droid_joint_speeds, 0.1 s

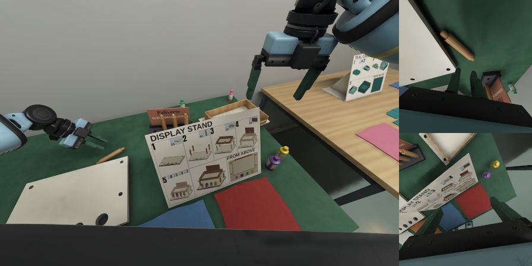R joints 122 35 -69 98 -76 115 -112, 458 -177 1193, 0 0 -100, 0 -100 0, 110. L joints 100 71 -96 80 119 -62 79, 511 442 902, 16 -46 -87, 97 -11 23, 23. Torso joints 458. Base. Camera 161 2 1373, 67 1 -74, 2 -100 0

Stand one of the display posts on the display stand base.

[0.00, 0.00, 0.00, 0.00, 0.00, 0.00, 0.00, 0.00, -0.19, 0.14, 0.04, 0.11, 0.24, 0.39, 0.45, 0.79, 0.000, 0.000, 0.000, 0.00]
